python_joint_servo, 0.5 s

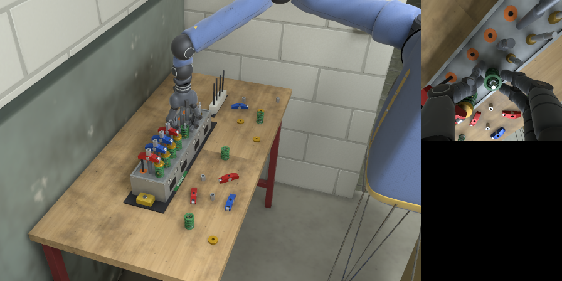R joints 96 26 -117 82 -67 7 -78, 877 -177 141, 1 -1 -100, -72 -70 0, 30, tips 0 -27 176, 15 26 178, -15 25 178. Torso joints 876. Base. Camera 251 1156 1162, 29 -75 -60, -93 -36 0
arm.servo_j([1.673, 0.457, -2.039, 1.428, -1.169, 0.131, -1.364])
arm.gripper.move(0.030)
arm.move_thumb(0.000, -0.027, 0.176)
arm.move_index(0.015, 0.026, 0.178)
arm.move_middle(-0.015, 0.025, 0.178)
torso.move(0.876)
base.move(0.000, 0.000, 0.000)

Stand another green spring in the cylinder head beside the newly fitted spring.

arm.servo_j([1.702, 0.472, -2.025, 1.460, -1.195, 0.140, -1.352])
arm.gripper.move(0.038)
arm.move_thumb(0.000, -0.032, 0.176)
arm.move_index(0.015, 0.030, 0.178)
arm.move_middle(-0.015, 0.031, 0.178)
